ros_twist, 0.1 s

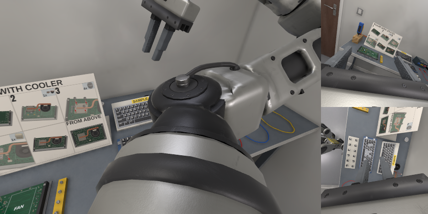R 151 -421 396, 39 8 -92, 79 -55 29, 28. L 291 266 269, 61 -79 -7, -77 -61 18, 110. Base. Head -78 40. Camera 58 -83 512, 16 -75 -64, -98 -21 0

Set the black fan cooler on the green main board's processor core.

right_twist: {linear: {x: 0.000, y: 0.000, z: 0.000}, angular: {x: 0.00, y: 0.00, z: 0.00}}
right_gripper: {position: 0.028}
left_twist: {linear: {x: 0.000, y: 0.000, z: 0.000}, angular: {x: 0.00, y: 0.00, z: 0.00}}
left_gripper: {position: 0.110}
cmd_vel: {linear: {x: 0.043, y: 0.000}, angular: {z: 0.00}}
head: {pan: 0.00, tilt: 0.00}
